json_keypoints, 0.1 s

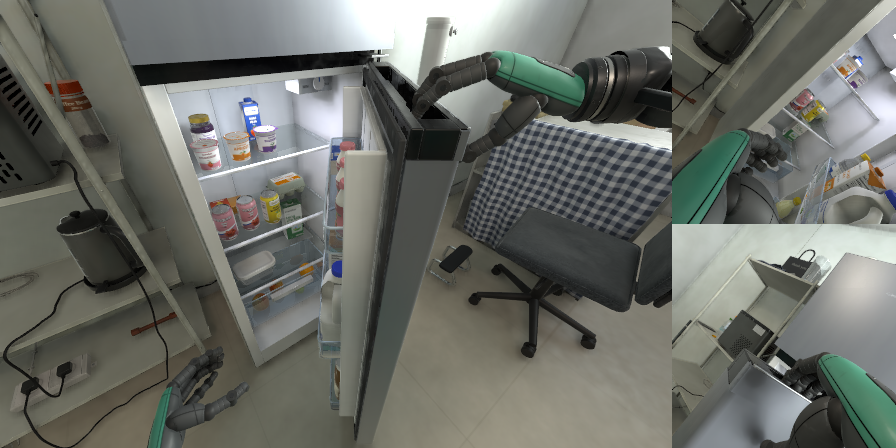R 519 -125 501, 20 68 -71, 19 68 70, 57, tips 15 11 125, 21 84 125, 4 82 125, -12 83 122, -27 85 110. L 402 191 126, 71 -69 -18, -67 -73 13, 76, tips 15 -2 124, 21 -92 126, 4 -93 125, -12 -93 121, -27 -90 109. Base. Head 0 24. Camera 198 0 610, 79 0 -61, 0 -100 0
{"right": {"points": [495.1, -206.3, 585.7, 511.8, -151.5, 473.5, 526.1, -98.9, 527.7], "thumb": [15.0, 11.1, 124.6], "index": [21.4, 84.0, 125.4], "middle": [3.8, 82.0, 125.1], "ring": [-12.1, 83.1, 121.9], "little": [-27.4, 84.8, 109.5]}, "left": {"points": [317.0, 273.2, 147.5, 369.3, 156.1, 132.1, 433.8, 225.7, 119.5], "thumb": [15.0, -1.7, 124.2], "index": [21.1, -92.3, 125.7], "middle": [4.5, -92.6, 125.2], "ring": [-12.1, -92.9, 121.4], "little": [-27.0, -90.4, 108.7]}, "base": [0.0, 0.0, 0.000], "head": [0.001, 0.417]}

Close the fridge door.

{"right": {"points": [493.0, -166.6, 575.3, 514.7, -102.8, 468.9, 529.2, -55.8, 527.6], "thumb": [15.1, 11.0, 124.6], "index": [21.4, 83.0, 125.4], "middle": [4.0, 82.5, 125.5], "little": [-26.9, 85.0, 109.5]}, "left": {"points": [317.1, 273.3, 147.4, 369.3, 156.1, 132.1, 434.1, 226.0, 119.5], "thumb": [14.8, -1.4, 124.2], "index": [21.1, -92.7, 125.7], "middle": [4.5, -92.7, 125.7], "ring": [-12.1, -92.7, 121.5], "little": [-27.8, -94.3, 107.3]}, "base": [-0.1, -0.1, 0.000]}
